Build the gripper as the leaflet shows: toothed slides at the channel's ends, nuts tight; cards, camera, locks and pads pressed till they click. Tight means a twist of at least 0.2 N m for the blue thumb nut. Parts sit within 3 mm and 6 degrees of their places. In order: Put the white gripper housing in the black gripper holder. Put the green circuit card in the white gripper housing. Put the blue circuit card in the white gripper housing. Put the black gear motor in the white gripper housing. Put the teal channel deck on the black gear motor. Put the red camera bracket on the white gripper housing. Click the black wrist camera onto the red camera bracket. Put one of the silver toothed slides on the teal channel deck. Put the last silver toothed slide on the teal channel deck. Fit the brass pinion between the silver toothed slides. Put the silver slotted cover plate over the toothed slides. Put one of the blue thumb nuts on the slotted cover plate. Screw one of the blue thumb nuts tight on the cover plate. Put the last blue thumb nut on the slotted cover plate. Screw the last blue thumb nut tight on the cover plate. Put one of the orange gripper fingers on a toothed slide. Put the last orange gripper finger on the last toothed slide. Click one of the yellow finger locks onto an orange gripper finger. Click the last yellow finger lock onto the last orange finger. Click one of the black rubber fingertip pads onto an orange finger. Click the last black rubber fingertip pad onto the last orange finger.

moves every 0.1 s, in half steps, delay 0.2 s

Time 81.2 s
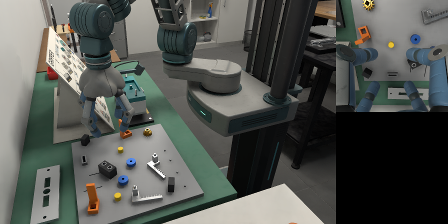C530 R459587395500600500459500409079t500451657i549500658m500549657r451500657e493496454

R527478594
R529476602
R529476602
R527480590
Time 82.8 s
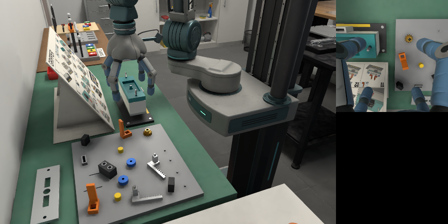C530 R470575422500600500458500409142t500419658i579500659m500580658r421500658e507489481

R500472392
R501472394t500499500
R500472396
R499476407
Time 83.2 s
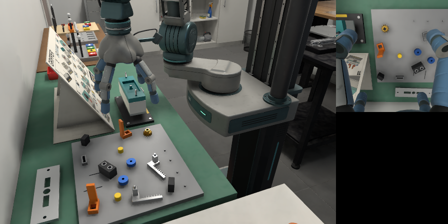C530 R470569400500600500458500409160t500411657i589500657m500590657r411500658e501491464

R500480422
R501486442
R501490461
R500494481
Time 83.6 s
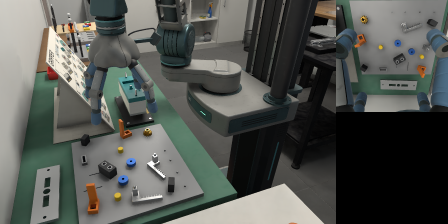C530 R470565384500600500458500409160t500410657i589500657m500590657r411500658e498493452

hold
hold
hold
hold
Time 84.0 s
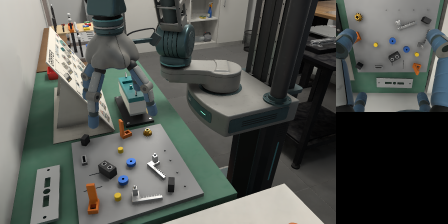C530 R470564381500600500458500409160t500410657i589500657m500590657r411500658e497494448

R496502525500514500500t500512500i488500500m500488500r512500500
R489504553500530500500
R483506584499552498500t500511500i489500500m500489500r511500500
R480506600499568498500t500511500i489500500m500489500r511500500
R478508607500580500500t500512500i489500500m500489500r511500500
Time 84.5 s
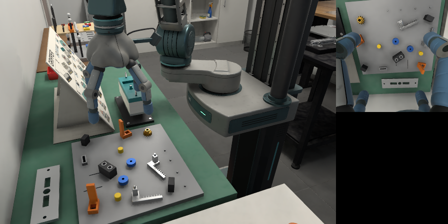C530 R469565388500600500446500416139t500422658i579500658m500580658r421500658e498492456

R478508607502584499500t500510500i489500500m500489500r511500500
R477508605502586499500t500504500i496500500m500496500r504500500
R477508605502588499500t500502500i497500500m500496500r504500500
R478508607500586500500t500503500i496500500m500496500r503500500
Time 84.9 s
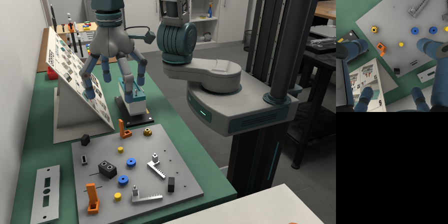C530 R464567410500600500408500460114t500434658i567500658m500568658r433500658e503490472

R478508607500580500500t500509500i488500500m500488500r512500500
R481506598502568499500t500503500i496500500m500496500r504500500e523500553
R484506582502552499500t500497500i502500500m500502500r498500500e518502540
R489504561500534500500
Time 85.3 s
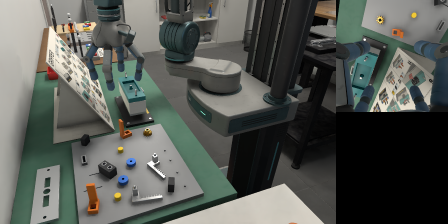C530 R460568432500600499402500520101t500440658i560500658m500560658r440500658e509489485

R490502537500518500500
R493502517502508499500
R498502507
hold
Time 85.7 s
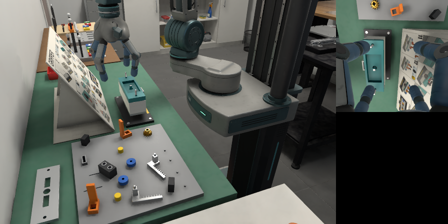C530 R457569444500600500409500541109t500436658i563500658m500564658r436500658e512489489

hold
hold
R517498483t500488500i513500500m500512500r488500500
R539494465t500480500i521500500m500520500r480500500
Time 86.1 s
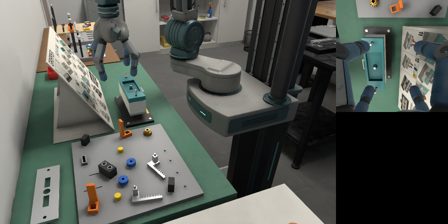C530 R457569444500600500409500541109t500436658i564500658m500564658r436500658e512489489

R561492445
R574492432
R580492425m500504499r496500499
R580492425
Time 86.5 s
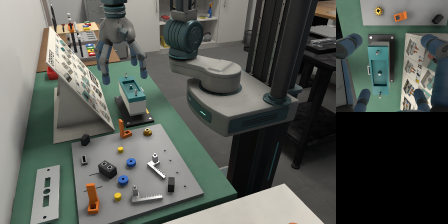C530 R467568436500600501409500542146t500417658i582500658m500582658r418500658e513489489

R580490425
R582492425
R581492423
R578492426
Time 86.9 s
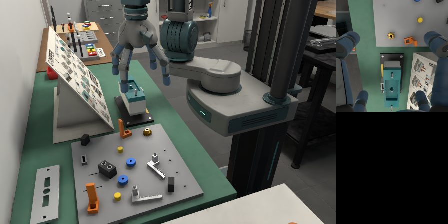C530 R483566420499600501409499542149t500416658i584500658m500584657r416500657e510489485

R570492433
R559494445
R543494460
R529496473
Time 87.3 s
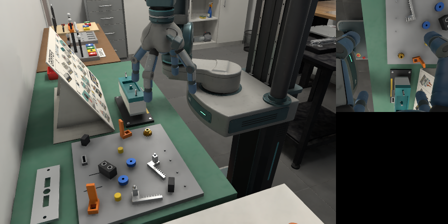C530 R499565405500600501409499542149t500416658i584500658m500584657r416500657e507489475

R514498487
hold
hold
hold
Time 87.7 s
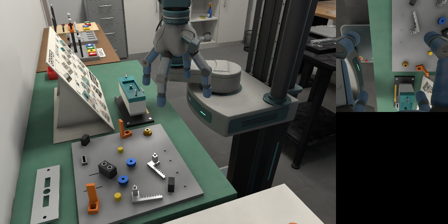C530 R504564400500600501409500541149t500416658i584500658m500584657r416500657e506489471

R500500500 B497500500
B489500500
B478500500
B467500500
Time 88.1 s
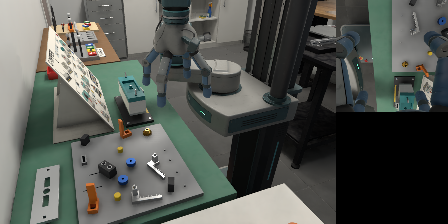C530 R505564401500600500409500541149t500416658i584500658m500584657r416500657e508489472

B456500500
B448500501
B441500501
B437500500
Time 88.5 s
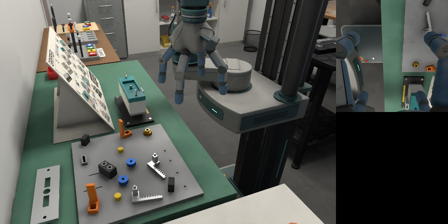C530 R517564405500600500409500541149t500416658i584500658m500584657r416500657e519489477

B435500500
B435500500
B438500500
B442500500
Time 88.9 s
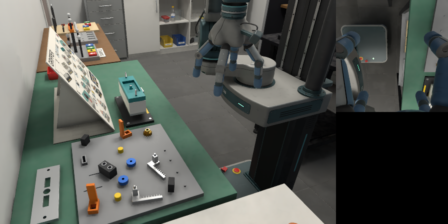C530 R546564416500600500409500541149t500416658i584500658m500584657r416500657e551489488

B449500501
B458500501
B468500500
B479500500
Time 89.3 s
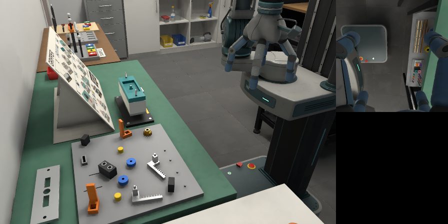C530 R566564424500600500409500541149t500416658i584500658m500584657r416500657e568489495

B491500500
hold
hold
hold
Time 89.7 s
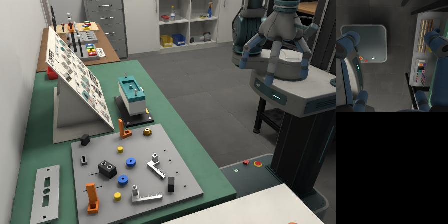C530 R576564427500600500409500541149t500416658i584500658m500584657r416500657e577489498

hold
hold
hold
R500504500
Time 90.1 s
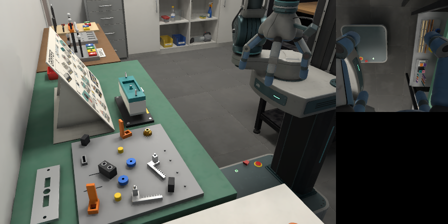C530 R575564427500600500409500541149t500416658i584500658m500584657r416500657e577489498

R500514500e500514500
R500524500e500528500
R500534500e500538500
R500542500e500540500
